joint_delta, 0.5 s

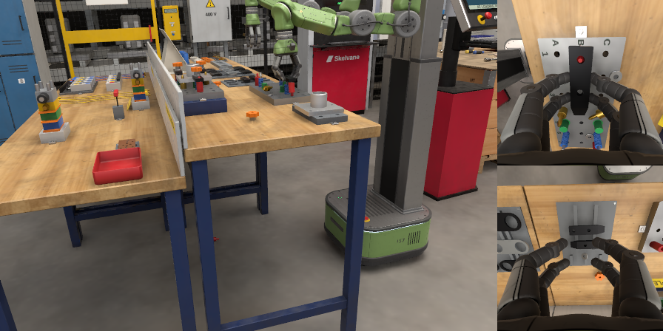R joints 26 15 82 19 112 157 -4, 529 -414 1069, 0 0 -100, 0 100 0, 36, tips 19 -26 146, 18 26 147, -18 26 147, -18 -26 146. L joints -13 2 80 25 53 -141 -115, 542 102 972, -4 5 -100, 100 -4 -4, 23, tips 19 19 145, 18 -20 146, -18 -20 146, -18 19 145. Torso joints 740. Base. Camera 1121 1596 1225, -24 -90 -37, -96 27 -4

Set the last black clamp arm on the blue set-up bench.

R500500500500500500500499t500500500i500500499m500500500r500500500 L513474519517512514504485t500470484i500542474m500542475r500459476 B500500500
